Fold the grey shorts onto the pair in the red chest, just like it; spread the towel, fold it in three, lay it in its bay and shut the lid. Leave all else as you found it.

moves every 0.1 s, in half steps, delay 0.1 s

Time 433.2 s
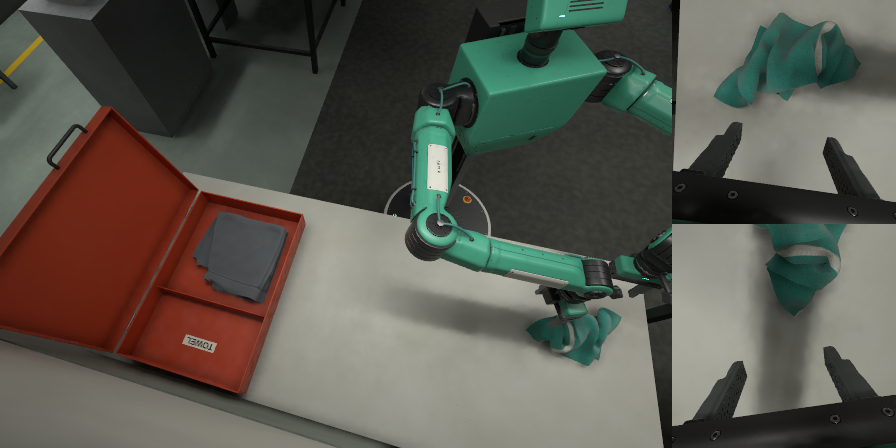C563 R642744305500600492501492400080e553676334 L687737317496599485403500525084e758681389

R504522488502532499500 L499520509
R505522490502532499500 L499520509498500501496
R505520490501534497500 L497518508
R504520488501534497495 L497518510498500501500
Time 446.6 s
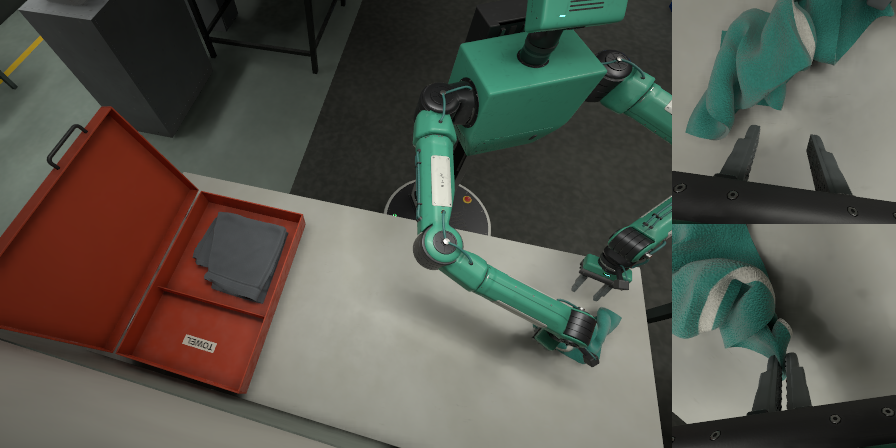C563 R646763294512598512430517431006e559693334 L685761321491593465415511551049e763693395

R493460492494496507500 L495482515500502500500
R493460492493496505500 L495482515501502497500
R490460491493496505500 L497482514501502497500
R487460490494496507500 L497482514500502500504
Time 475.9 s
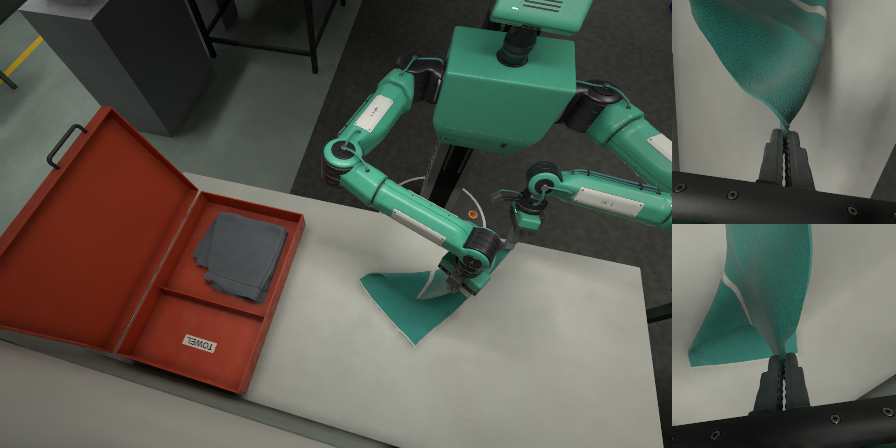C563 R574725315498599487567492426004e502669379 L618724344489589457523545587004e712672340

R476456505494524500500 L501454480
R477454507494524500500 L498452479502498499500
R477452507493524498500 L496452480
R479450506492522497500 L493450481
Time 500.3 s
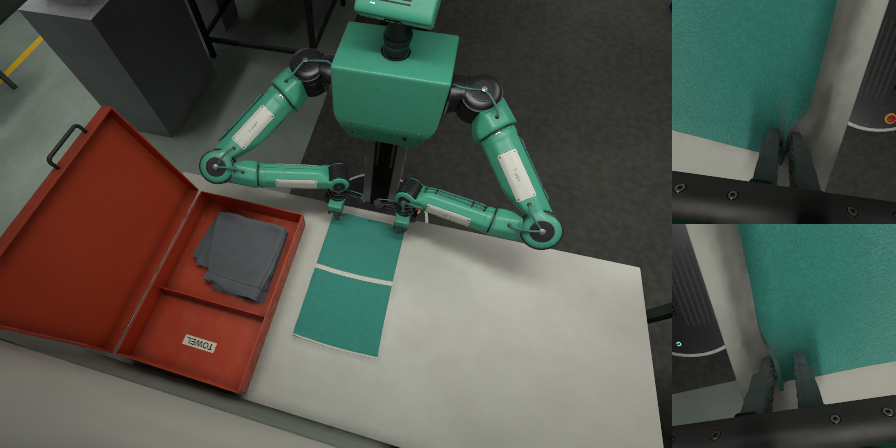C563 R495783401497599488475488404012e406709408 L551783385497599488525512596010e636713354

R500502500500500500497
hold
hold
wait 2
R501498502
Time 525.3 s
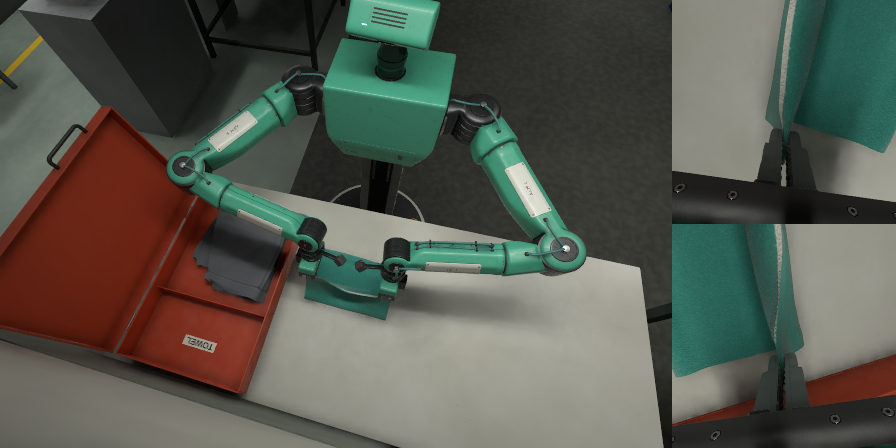C563 R477758334493596474476473407004e397687387 L533758319493596474525526593006e629692329

R513518544493500503500 L513518544490500502500
R512520542492500501500e501514502 L513522544490500502500
R512522542490500502500 L512522542491500504500
R512524541491500504500 L512522541493500503500
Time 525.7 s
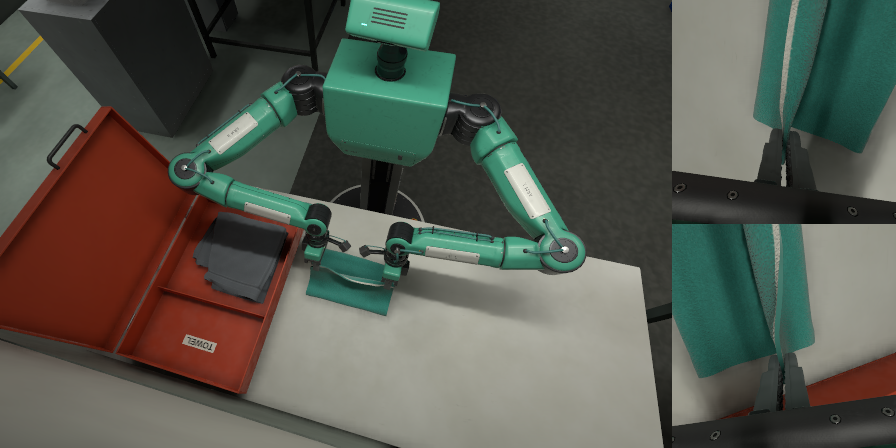C563 R479762344492594468476467409004e397690388 L536762328491594467524534591006e630695330

R511526539493500503500 L511524539492500501500
R510526537492500501500 L508528538492500501500
R510530537492498501500 L510530537493500503500
R509532535494498502500 L509530535493500503500
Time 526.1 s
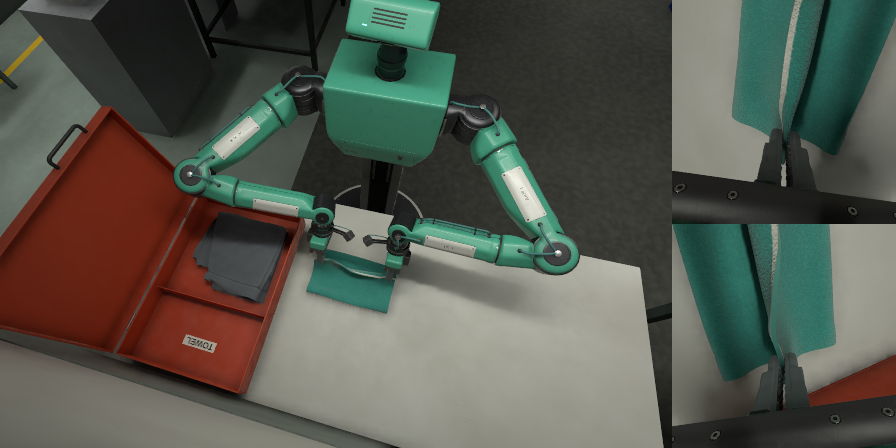C563 R482769353490591461477459412004e398698388 L538769337490591461523541588006e631703332

R509528529494500502500 L509530529494500502500
R507524523494502502500 L507524523494500502500e495518504
R505520517496500501500 L505520517
R503514514 L503514512498500501500
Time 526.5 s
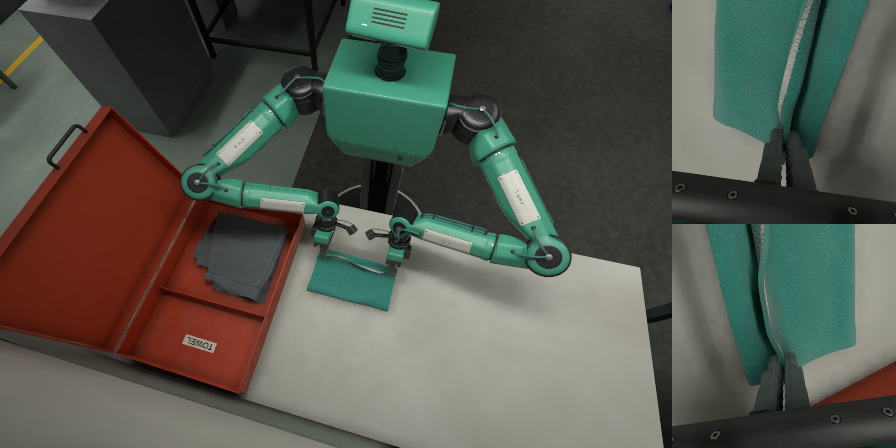C563 R483775358489590457477456413004e400703388 L540775342488589457523545587006e630707333

R503506507498500501500 L503506507
L501500504
hold
hold
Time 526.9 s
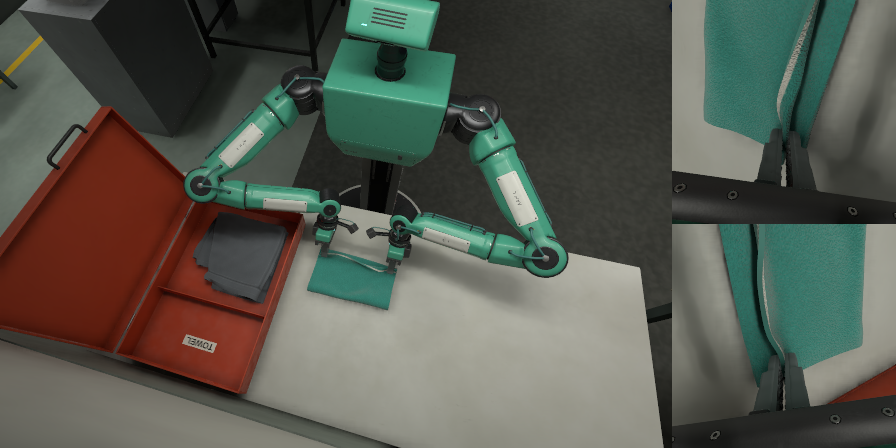C563 R484777360488589456478455414004e401705388 L540777344488589456523545586006e630708333

hold
R501498502499500498520 L501498502498500501518
hold
hold
hold
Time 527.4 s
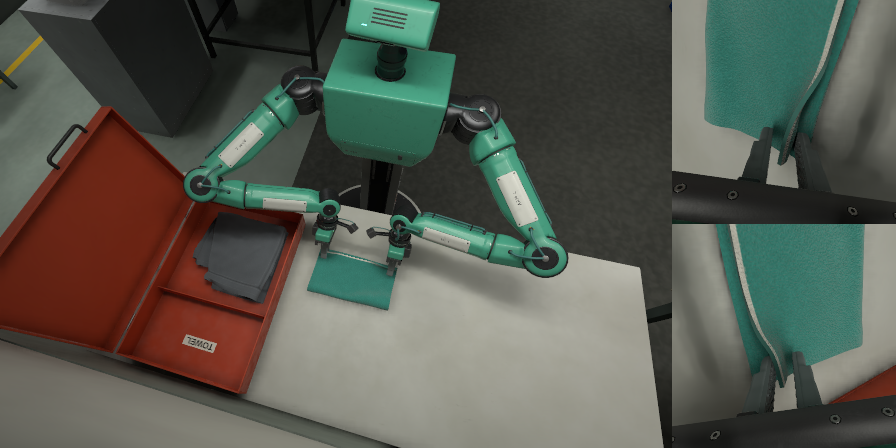C563 R484777360489589456478455414024e400705388 L540777344488589456523546586024e630709333

hold
hold
R502492510 L502492510502500499500
R503486518503500501500 L505484517504500499500
R507478523504500500500e503488492 L504476522504500499500
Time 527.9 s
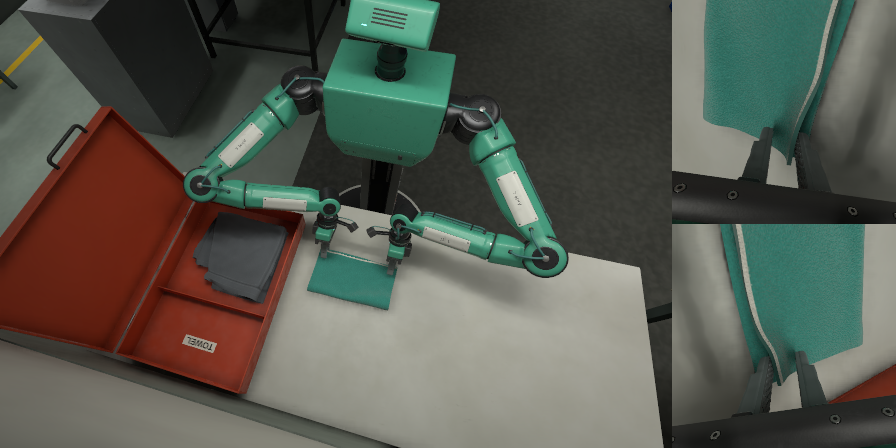C563 R484775361489589457478455413024e400705388 L540775346488590457523545587024e630708333

R509474522506500500508e503482490 L505472524507500497508
R508472514512500497500 L503470518513500495500
R507470506520500496515 L495470510519500493513
R508470499524500495500 L489470504520500492500
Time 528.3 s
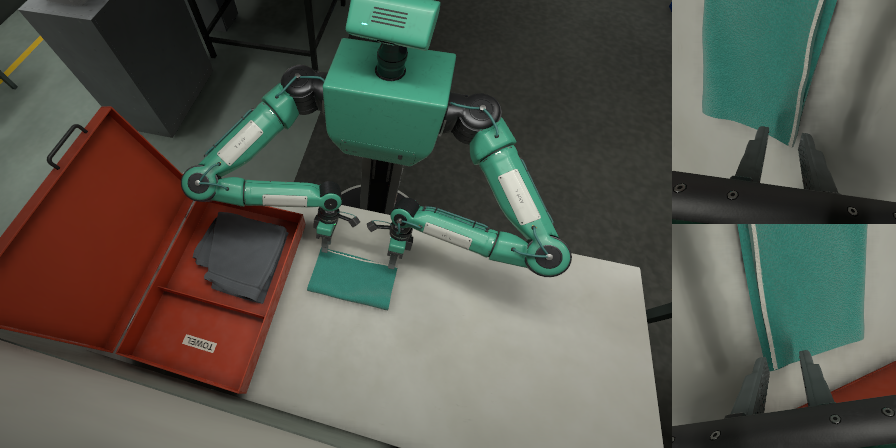C563 R486769364490593465477464410044e400700387 L541769349491594466524535590045e629704332

R510472492521500494513 L486472501521500494512
R508478488517502495500 L484478498519500495500
R508482486516500496513 L484484493516500496513
R508488486512500497500 L486488492512500497500
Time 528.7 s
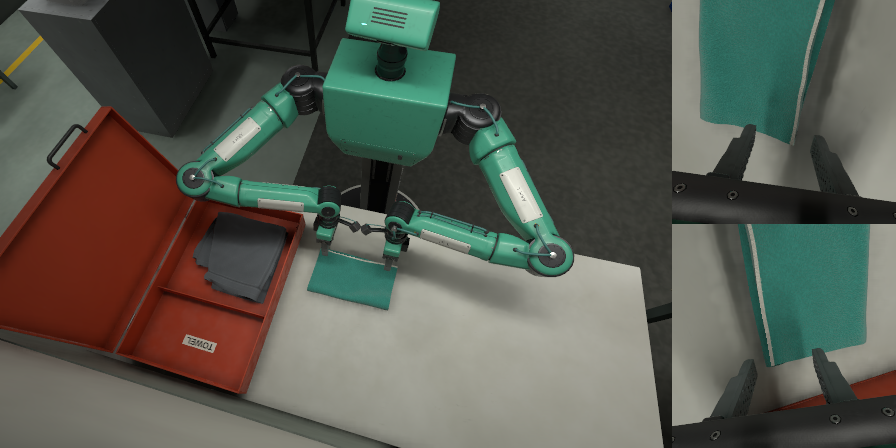C563 R488764362494598479476479405070e400695385 L537764348495598480525521595070e627700330

R506492487507500497500 L490492495508500499500
R502494495504500499500 L493496498
R500498500
hold
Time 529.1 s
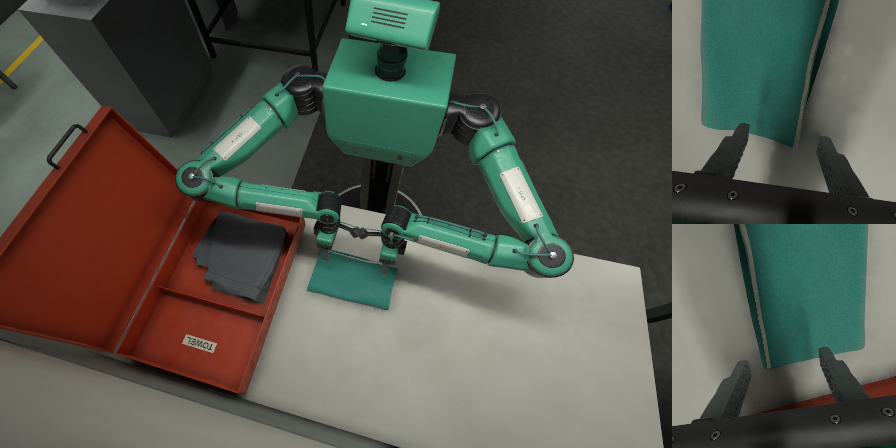C563 R488763360495598483475483405070e401694384 L535763347496599484525517595070e626699329

L501498502
hold
hold
hold
R499500503
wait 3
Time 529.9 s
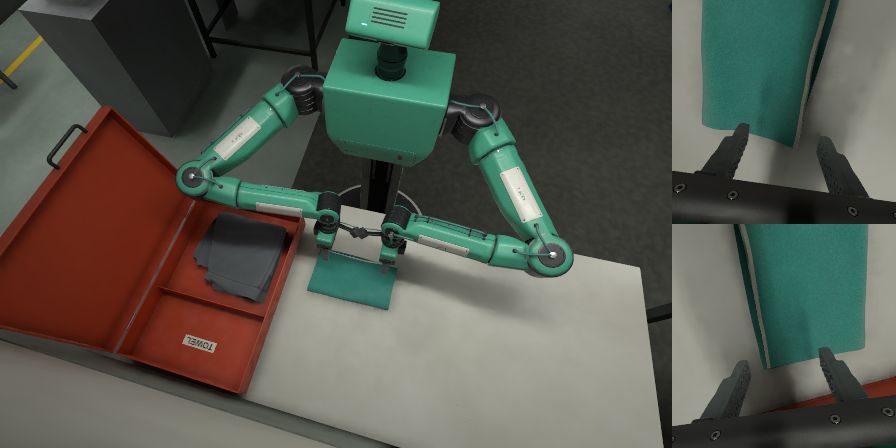C563 R488764360495598483475482405070e401695385 L535763347496598483525517595070e626699329

R500504500 L500504500
R500512500502500499500 L501512497502500499500
R503520501 L500520496
R503524501502500499500 L500526496502498499500
R502532499504500499500 L499532496502500499500
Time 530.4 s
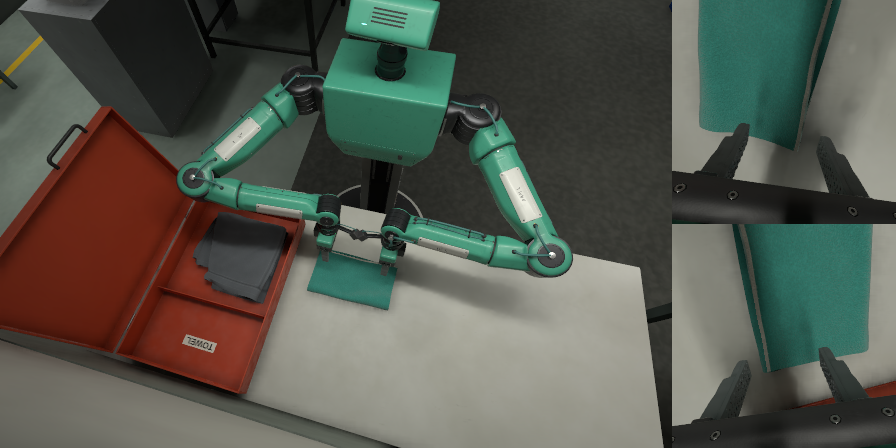C563 R488766360495599484475483405070e401696385 L535766347496599484525516595070e626701329

R502536499 L499538496502500499500
R501538502501500497500 L499542498502500499500
R501540502 L500540500502500499500
R501534502502500499500e504514499 L501534502e494510502
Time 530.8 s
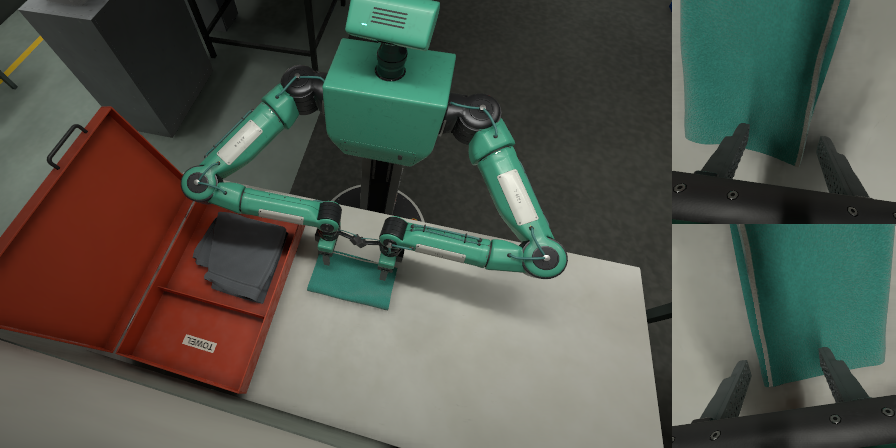C563 R489776359497599486475486404070e402702386 L535776345497599486525514596070e625706331

R501528502 L501528502e496510501
R500520500 L501520502e499510503
R501512502 L501514502
R501506502 L501508502
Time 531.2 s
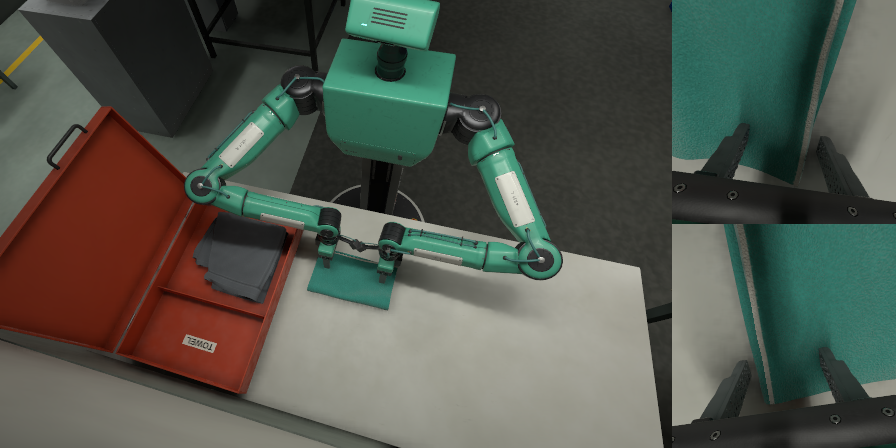C563 R489782359497599487475487404070e403704385 L535782345497599486525514596070e625708331

hold
hold
R501502502500500500486 L501502502500500500486
hold
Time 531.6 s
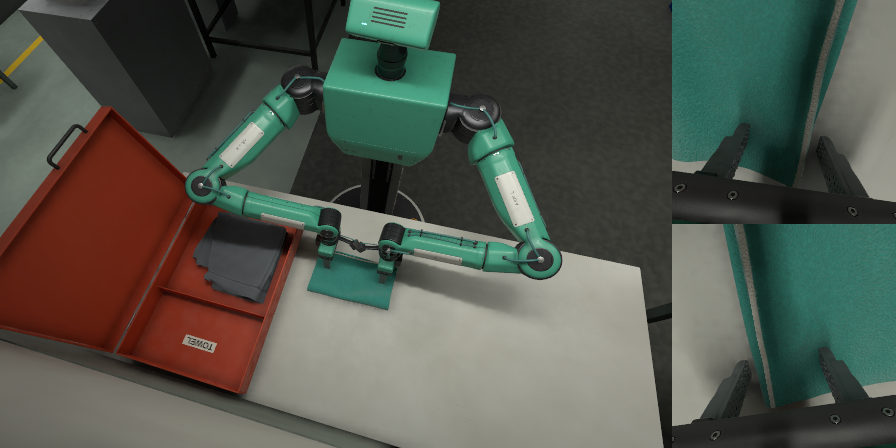C563 R489782359497599487475487404070e403704385 L535782345497599486525514596070e625708331

hold
hold
hold
hold
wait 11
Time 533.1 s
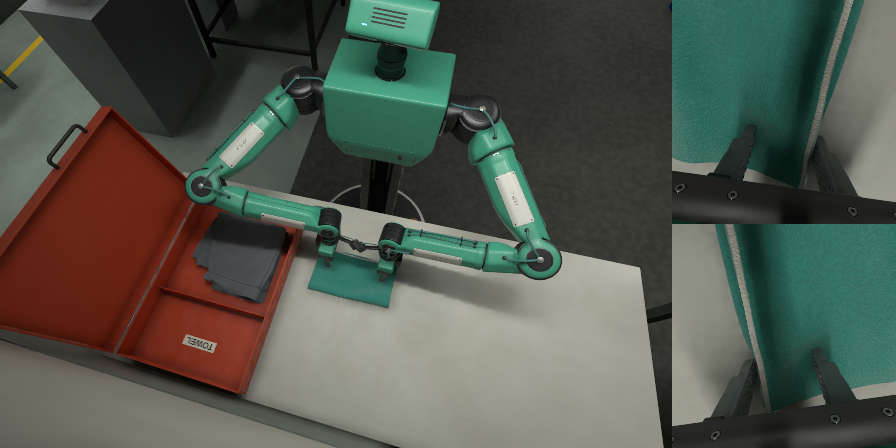C563 R489782359497599486475486404056e403704385 L535782345497599486525515596056e625708331

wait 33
R501500504500500500490 L501500504502500499490
R501500504500500500490 L501500504502500499490
R501500504502500499490 L501500502502500499490
L501500504502500499496
hold
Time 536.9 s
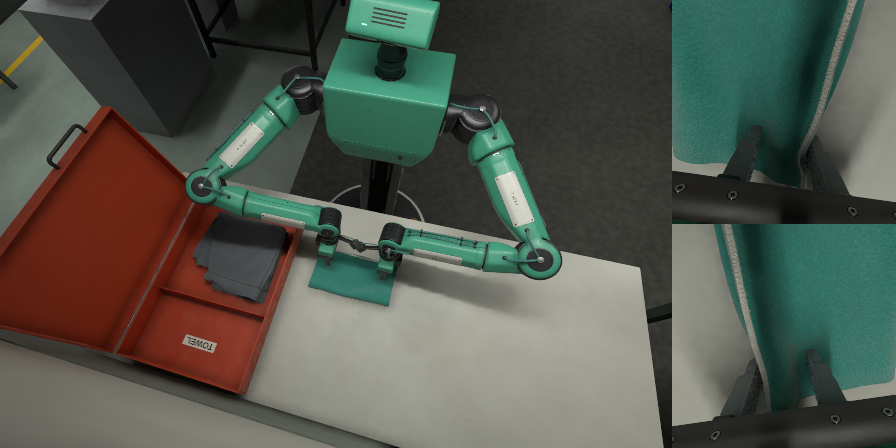C563 R489781359497599486475486404041e403704385 L535782345497599486525514596043e625708331

hold
R500502504500500500490 L501502502500500500490
R500500504500500500490 L501500502500500500490
R500500504502500499496 L501500504502500499495
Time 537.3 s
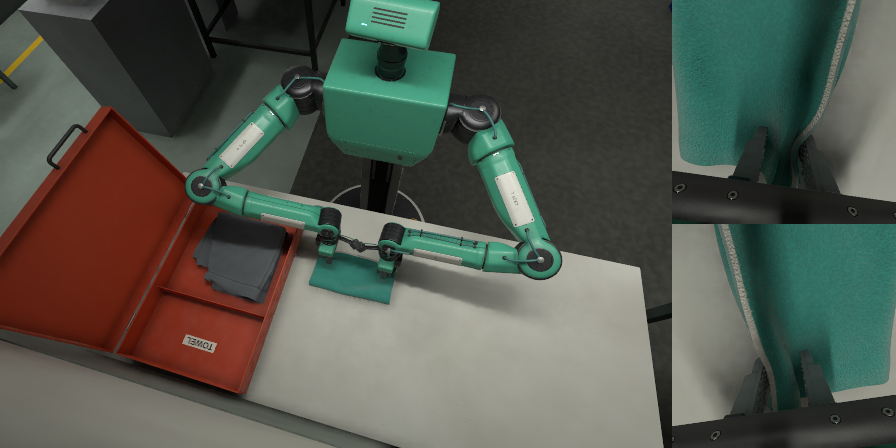C563 R489781359497599486475486404032e403704386 L535782345497599486525514596033e625708331

hold
hold
hold
R501502502501500502490 L501502502500500500490
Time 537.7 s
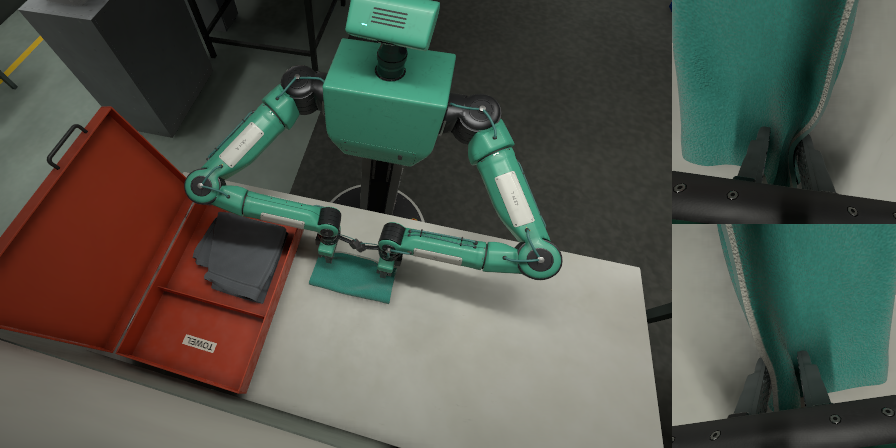C563 R489781359497599486475486404028e402704386 L535782345497599486525514596029e625708331

R501502502501500502490 L501502502500500500490
R501500504502500499494 L503502503502500499493
hold
R499502503
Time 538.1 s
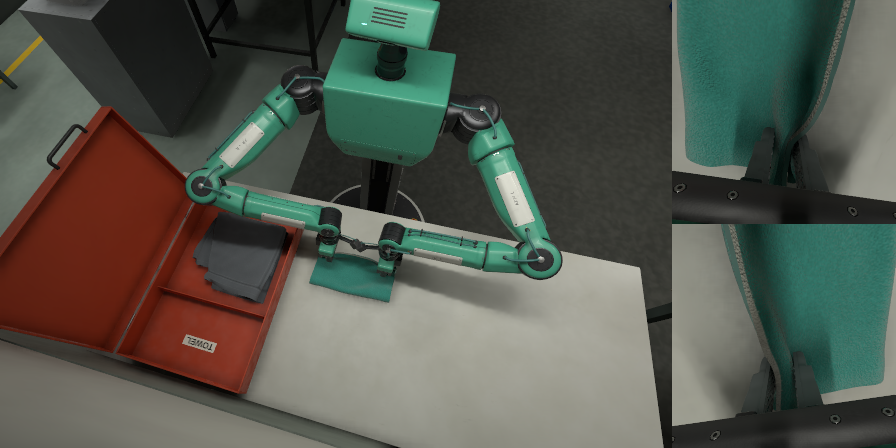C563 R489781359497599487475486404017e403704385 L535781345497599487525514596018e625708331

hold
hold
R499502503500500500492 L501502504500500500490
R499502503500500500492
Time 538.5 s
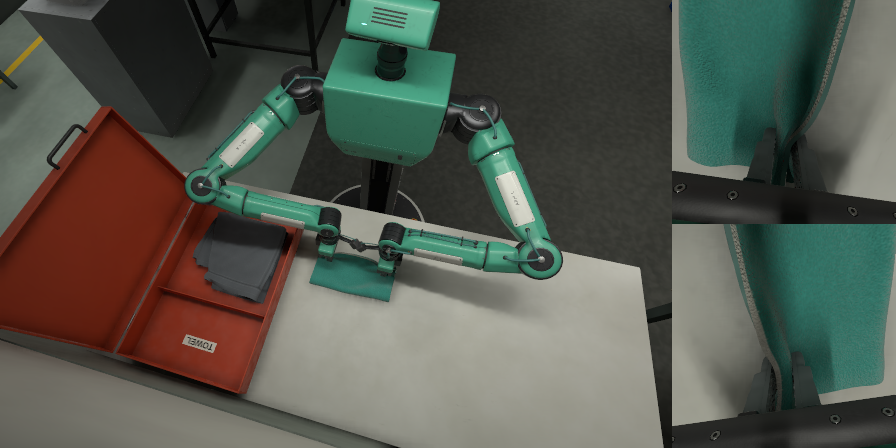C563 R489781359497599487475486404014e403704385 L535781345496599486525514596014e625708331

R499502503500500500493 L503504503500500500493
R499502503500500500493 L503504503502500499493
R499502503501500502493 L501504504501500497493
hold
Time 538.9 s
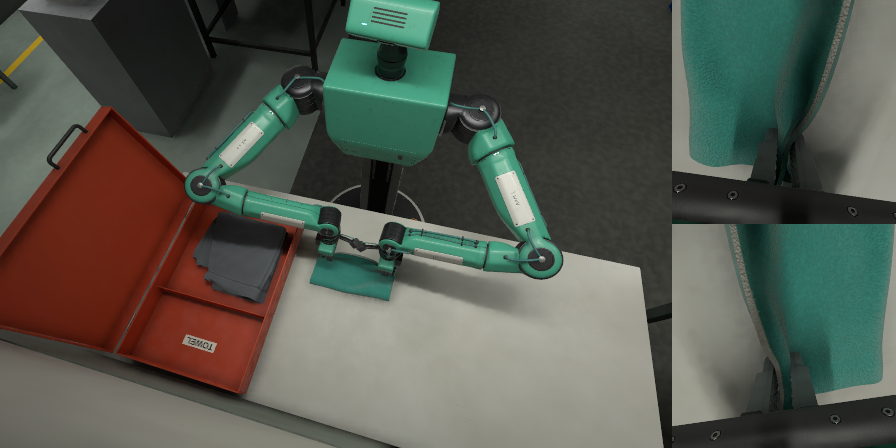C563 R489781359497599486475486404013e403704385 L535781345497599486525514596014e625708331

hold
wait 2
R499496503 L503496501
R498486501 L503486501
R497474499500502500500 L501474497498498501500
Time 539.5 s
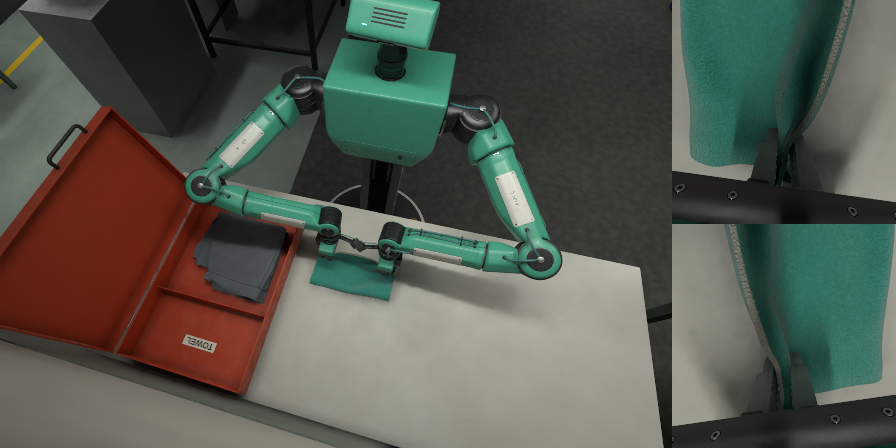C563 R489780359496599486475486404012e403703385 L535781345497599486525514596013e625707331

R497462497498502501500 L499462496
R497452493496500501500 L498452494496500501500
R496444491496500501500 L498446490
R495442487496500501500 L499444487496500501500
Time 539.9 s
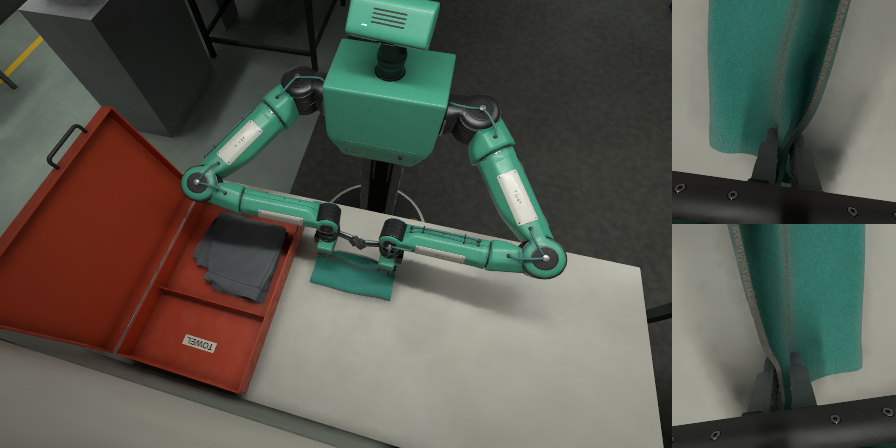C563 R488771358496599484475484405012e401698385 L535772344496599485525516596013e626702330

R493444483494500502500 L496444484493500503500
R495446481493500503500e496462495 L495446481492500501500
R493446477493500503500e498460494 L496446478492500501500
R492446473493500503500 L494446474490500502500e502464493
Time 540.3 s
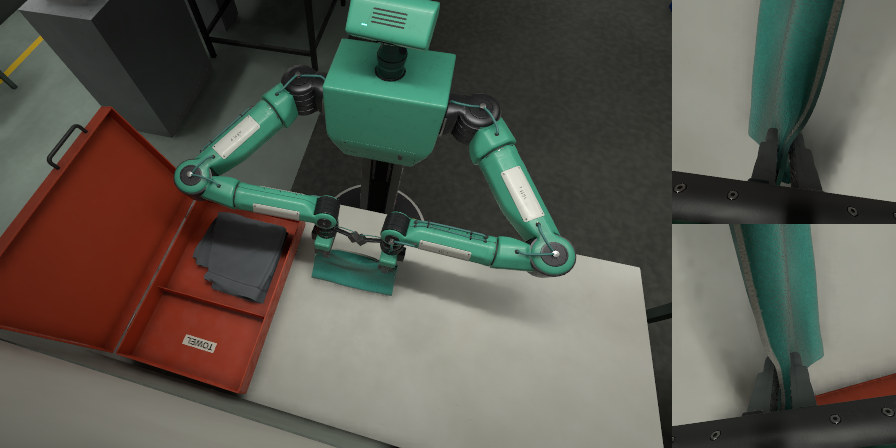C563 R487760354495598481475480405012e400692385 L534761341495598481525519595013e626697329

R491446471493500503500 L493446471490500502500e500464494
R491448467491500504500 L492448469490500502500e500468496
R491452465490500502500 L493452466491498504500e499470498
R491454465492500501500 L493452466491498504500e499472498
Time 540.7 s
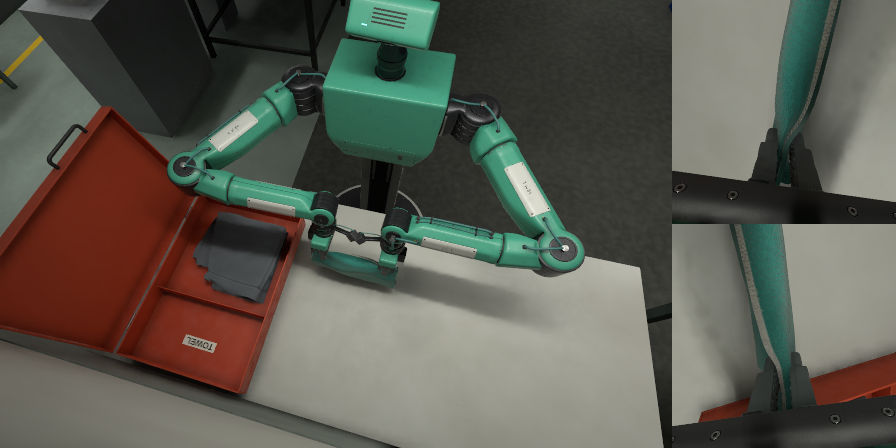C563 R485749347493597475475474407012e400684384 L532749334493597475525526594013e626690328

R488456464493502503500 L491456467492500501500
R487460462493502503500 L490458463492500501500
R489462461491500504500 L491460461490500502500
R488464458491500504500 L490464459490500502500
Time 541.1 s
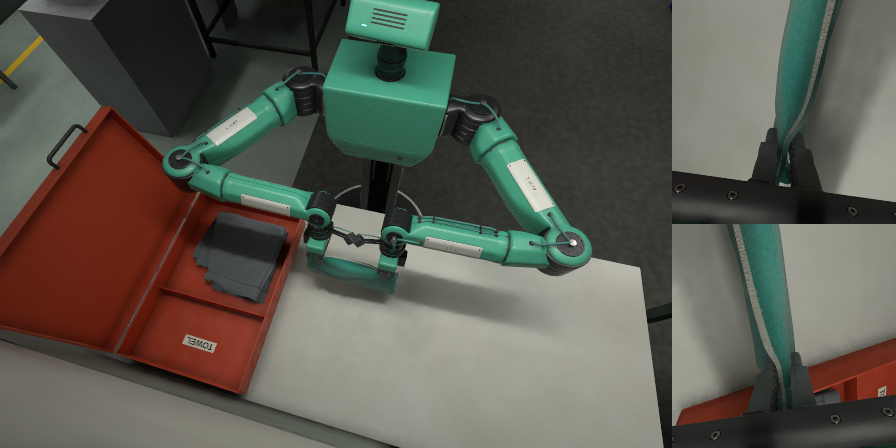C563 R483738338492595469475468408012e400678384 L530738325492595470524531592013e626683327

R487464456493500503500 L489464455490500502500
R486466452493500503500 L488464453490500502500
R485470450492500501500 L487468451490500502500
R487474456492500501500 L489474455492500501500
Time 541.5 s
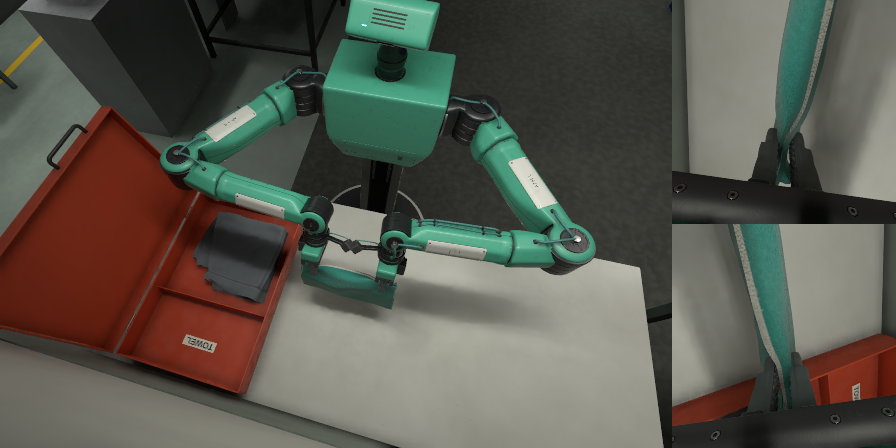C563 R480732329491593465476464410012e400675384 L528732316491593465523536590012e625680327

R490480463493500503500 L490478463493500503500
R491486471 L494484474
R495490481496500501500 L497490482494500500500
R496494491 L496494491496500500500
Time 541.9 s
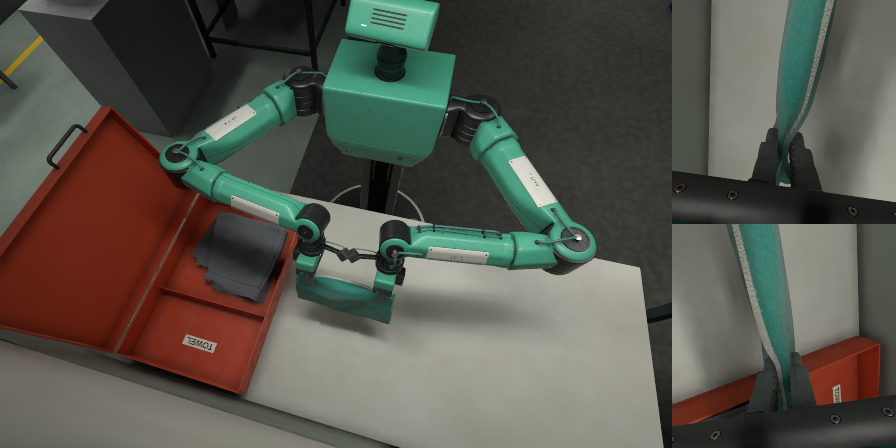C563 R478727319490591461477459412012e401673383 L526727307489591461523541588012e624678326

hold
L501498502
hold
hold
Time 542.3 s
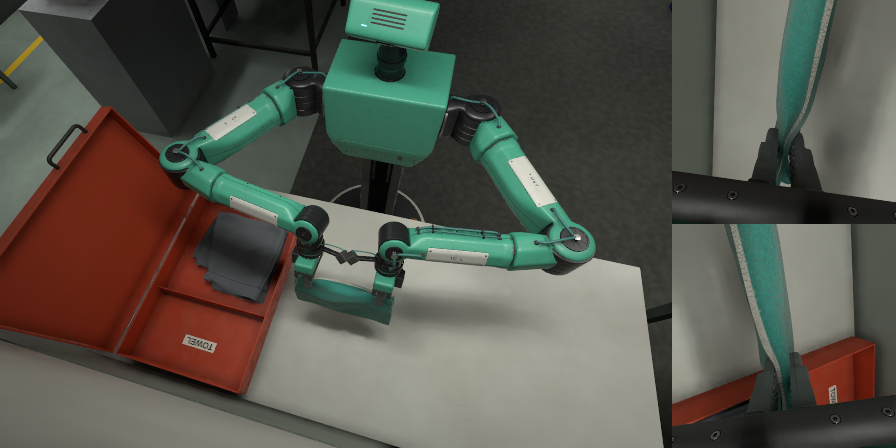C563 R478727318490591460477459412012e401673383 L525727306489591460523541588012e624678326

hold
hold
hold
hold
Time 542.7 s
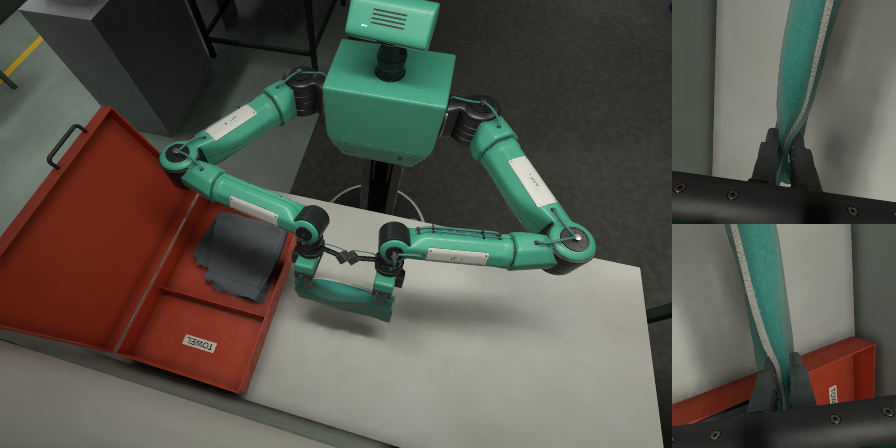C563 R478727318490591460477459412012e401673383 L525727306489591460523541588012e624678326

hold
B500500498
B501497489
B502493474
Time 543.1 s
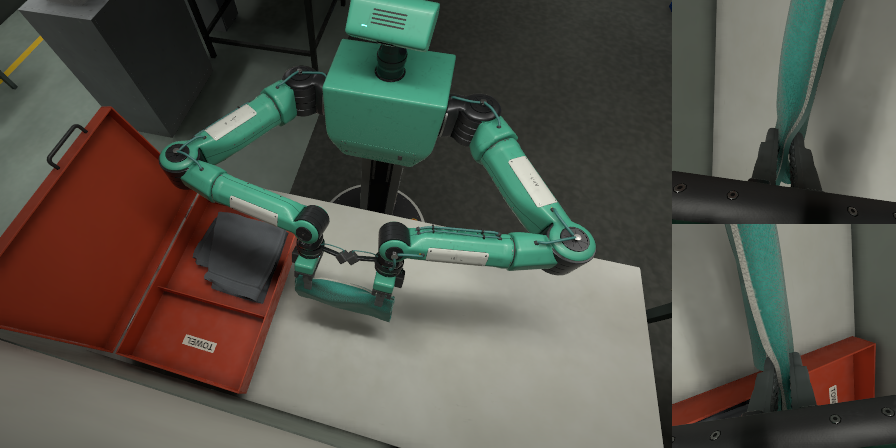C563 R477727319489591460476459412012e399673385 L524727306489591460523541588012e622678325

B504490459
B505487446
B505484438
B505482433
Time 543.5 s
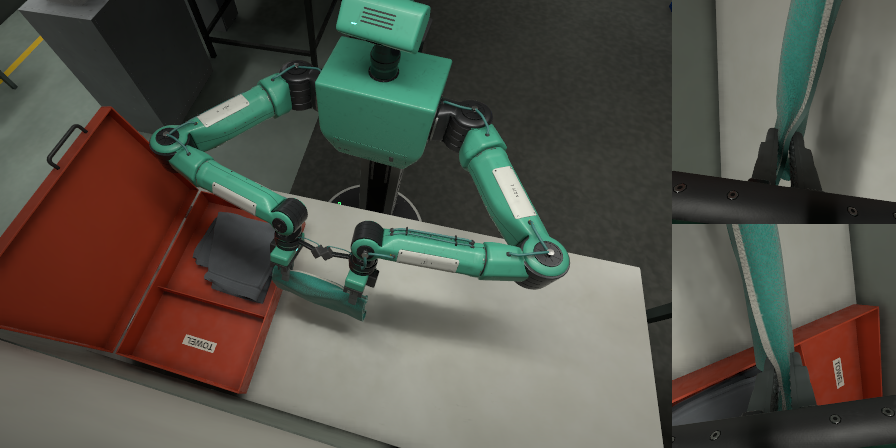C563 R458727326485591462466459415012e389673400 L503727308484591462533542585012e604678316

B505483432
B505484436
B504486445
B503489456
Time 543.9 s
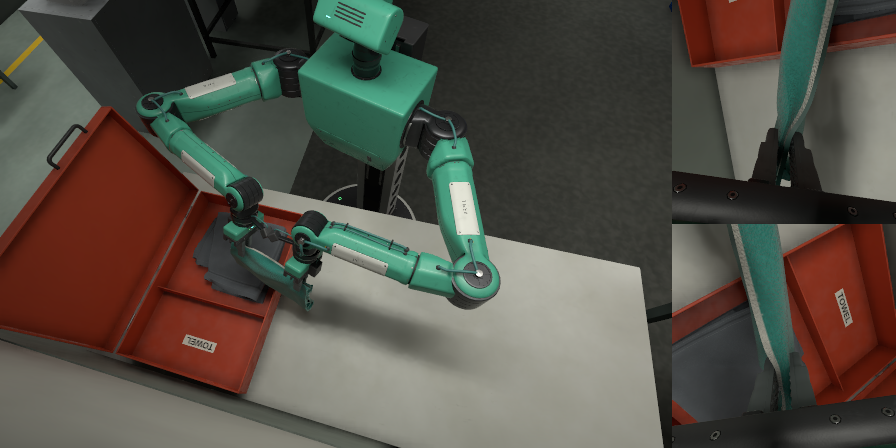C563 R425727345478591465450459424012e373673431 L467727318477591465549542576012e567678306

B502493471
B501497487
hold
hold
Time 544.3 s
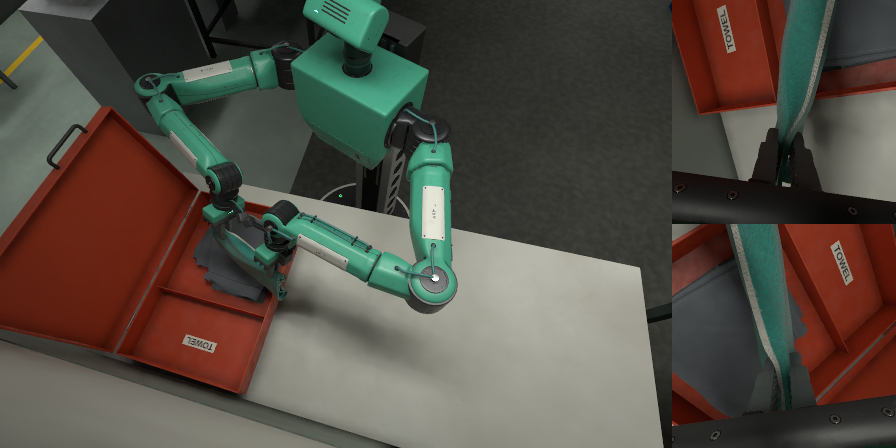C563 R412727356475591467443458429012e368673446 L451727325474591467556542572012e550678304

hold
hold
hold
hold
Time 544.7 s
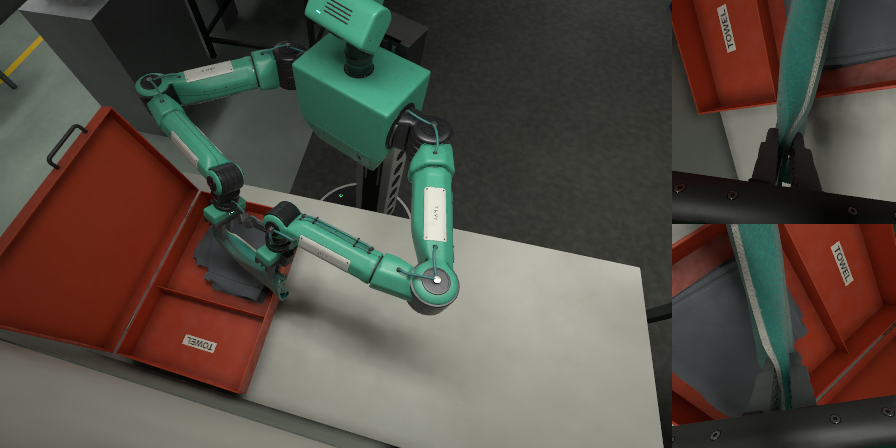C563 R412727355474591467443459429012e368673446 L451727325474591467556542572012e550678304

hold
L503498501500500500500
hold
hold
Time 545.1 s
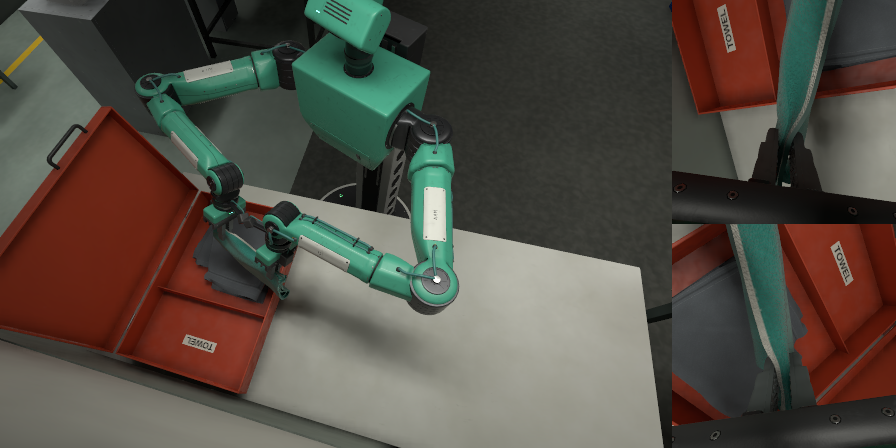C563 R412727355474591467443459429012e368673446 L451727325474591467556542572012e550678304

R500498500 L501498502
R497498493500498500500 L498498494
R492498484 L495498487497498499500
R487496473497496499500 L489496478497496499500
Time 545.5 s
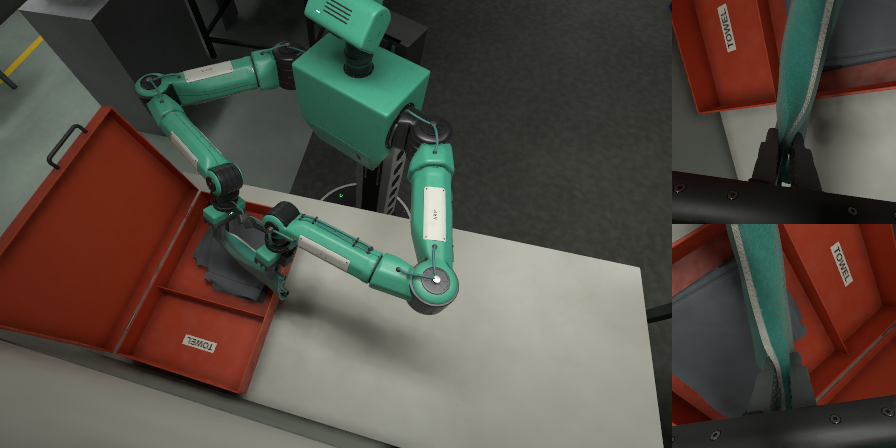C563 R412727354475591467444459428012e368673445 L451727324474591467555542572012e549678304

R482496466497494499500 L485496472497494499500
R476496456496492500500 L480496465496494500500
R471496447496490500500 L476496460495492498500
R470496445496490500500 L475496458495490498500
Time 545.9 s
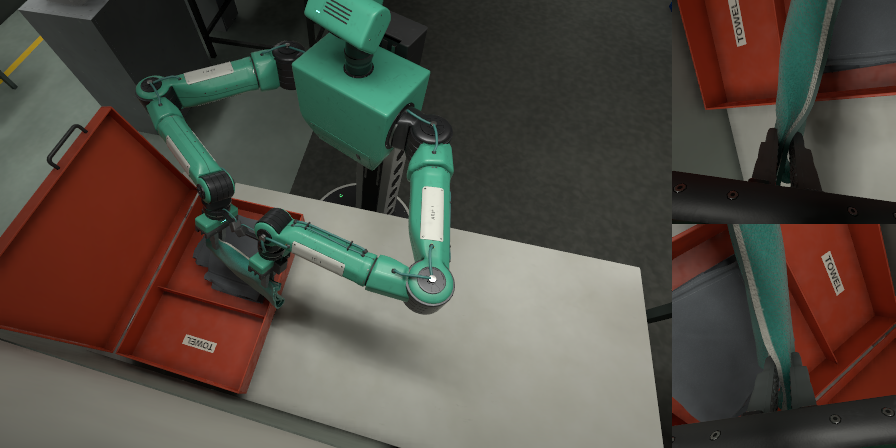C563 R408727347477591465447458427012e369674443 L447726318477591465552542574012e547678304

R468496446495490498500 L473496459496490500500
R467496448495490498500 L473496459496490500500
R467496448496490500500 L472496462496490500500
R467496448496490500500 L473496463496490500500e466496507
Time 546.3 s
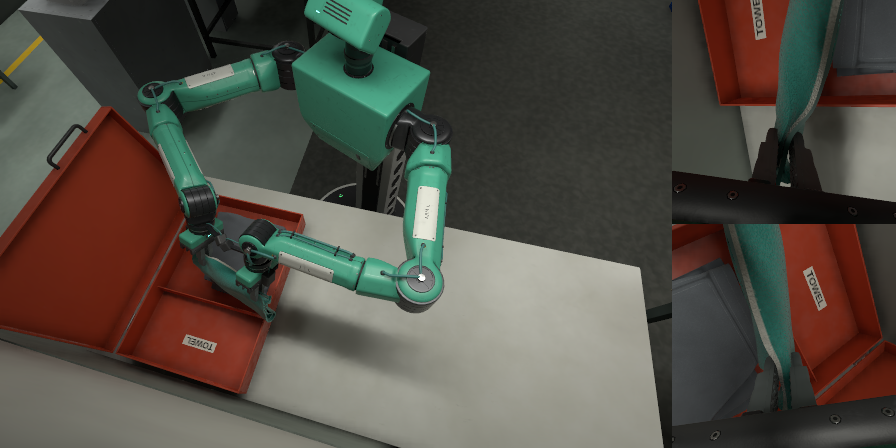C563 R399726333482590460453457423012e371676439 L441726307482590460547543577012e540678305

R467496448496490500500 L471498464496490500500e467492509
R466496451496490500500e512510476 L471498464496488500500
R464498452496490500500e514508471 L471498464496488500500
R464494452496490500500 L470494467496490500500
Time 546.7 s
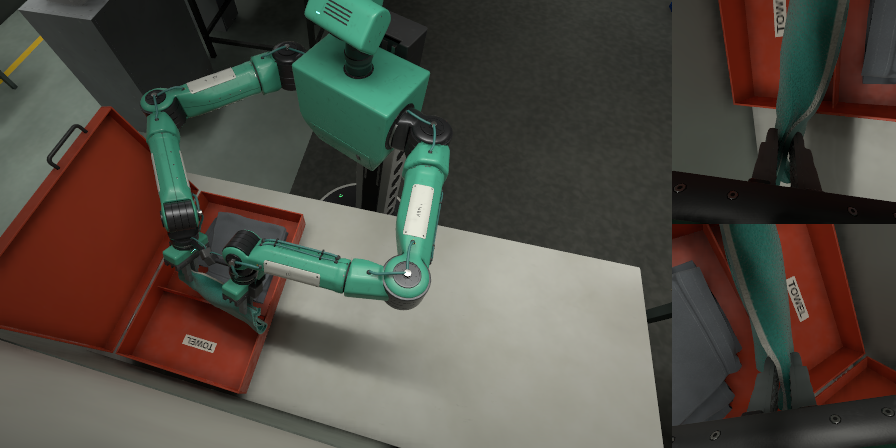C563 R391726321486589457458455421012e374677434 L434726299486589457542545579012e533676307

R465500456496490500500 L472500468496490501500
R463500454495492504500 L468500467495490504500
R461502455496492506500 L467504470496492506500
R462508457496492506500 L466510473497492508500
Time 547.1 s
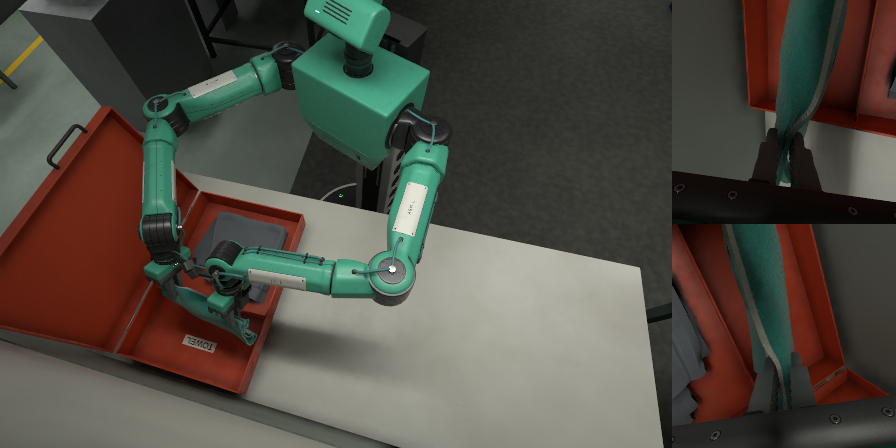C563 R384726312488588454463453420012e376679429 L428726292488588454537547580012e527676309

R460510458496492506500 L465512471497492508500
R458514458496492506500 L463512471496492506500
R456516459496494506500 L462516474496492506500
R455520462497494508500 L463518476494492507500
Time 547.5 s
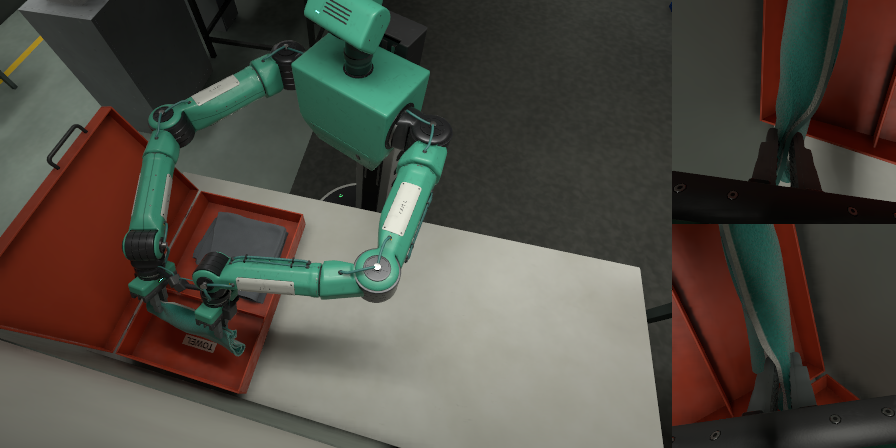C563 R374730300488586451471449419012e382682420 L419730284487587451530550581012e518680312

R458520463497492508500 L463518478495492508500
R463516467496494506500 L467516481496494506500
R468512474498496505500 L473514485498494505500
R476510482498496505500 L481510490
